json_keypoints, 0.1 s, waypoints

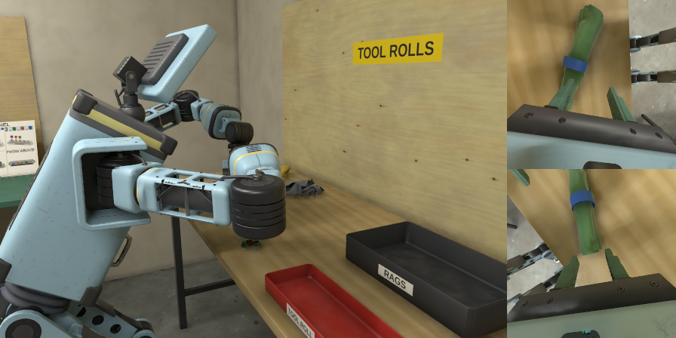R 416 -149 98, 19 38 -91, 89 -45 0, 49. L 448 21 105, -10 -24 -97, -93 36 1, 61. Base. Camera 11 -1136 501, 37 90 -24, 92 -39 -2
{"right": {"points": [394.1, -193.7, 206.7, 385.6, -133.1, 98.0, 447.0, -164.0, 97.7]}, "left": {"points": [459.8, 49.7, 221.2, 410.0, 35.8, 105.5, 485.8, 7.0, 104.8]}, "base": [0.0, 0.0, 0.000]}

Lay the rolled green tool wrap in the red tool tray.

{"right": {"points": [434.0, -111.6, 217.4, 403.1, -77.1, 98.7, 479.7, -115.8, 98.5]}, "left": {"points": [444.2, 173.5, 253.9, 399.9, 164.6, 135.6, 479.5, 149.2, 134.8]}, "base": [0.1, -0.5, 0.000]}
